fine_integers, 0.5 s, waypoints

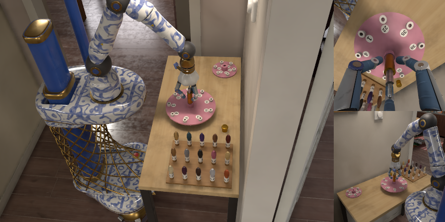R 447 5 930, 1 0 -100, 97 22 1, 35, tips 0 -25 147, 22 13 146, -22 13 147. Base. Camera 617 -1146 2070, -16 67 -73, 99 15 -9
44672,451,93036,19549,24539,84,3495,0,-2529,14688,2189,1296,14645,-2213,1307,14683,0,0,0

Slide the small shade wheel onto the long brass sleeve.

45261,1459,96068,19549,24538,85,4394,0,-3039,14688,2595,1500,14645,-2613,1507,14683,10,28,10
